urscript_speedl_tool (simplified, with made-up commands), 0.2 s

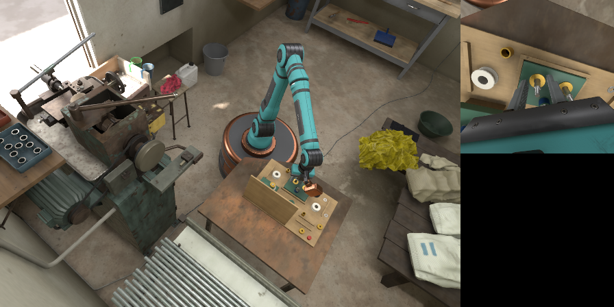R 511 1234 703, 0 100 0, 99 0 -11, 38. Base. Camera 2077, 10 82 56, 99 -13 0

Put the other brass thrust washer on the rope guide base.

speedl(in_tool([0.021, -0.014, -0.133, 0.00, 0.00, -0.20]), a=5)
rq_move(166)
set_base([0.000, 0.000, 0.00])
